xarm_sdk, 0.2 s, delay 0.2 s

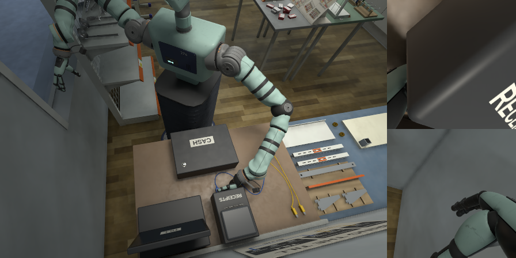R 413 -391 283, 0 0 -100, 100 0 0, 81, tips 13 -10 103, 18 89 104, 3 90 105. L 500 412 47, 74 -68 0, 0 0 100, 12, tips 10 -29 103, 16 -54 106, 3 -55 105. Base. Camera 714 367 926, -45 -20 -87, -44 90 2
right.set_servo_cartesian([412.9, -391.0, 283.0, -179.9, 0.0, 89.9])
right.set_gripper_position(850)
right.move_thumb(12.6, -10.3, 103.3)
right.move_index(17.8, 89.0, 104.3)
right.move_middle(3.4, 89.6, 105.3)
left.set_servo_cartesian([499.7, 411.7, 46.8, 90.0, 0.0, 47.5])
left.set_gripper_position(131)
left.move_thumb(9.6, -29.2, 103.4)
left.move_index(15.7, -53.9, 105.7)
left.move_middle(2.9, -54.6, 105.4)
base.move(0.0, 0.0, 0.0)

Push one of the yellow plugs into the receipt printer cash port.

right.set_servo_cartesian([412.8, -391.0, 283.1, -180.0, 0.0, 89.9])
left.set_servo_cartesian([498.8, 412.0, 47.4, 90.0, -0.1, 47.5])
left.set_gripper_position(250)
left.move_thumb(12.2, -21.4, 104.7)
left.move_index(17.1, -57.7, 105.7)
left.move_middle(2.9, -58.2, 105.4)
base.move(-0.2, -0.1, 0.0)
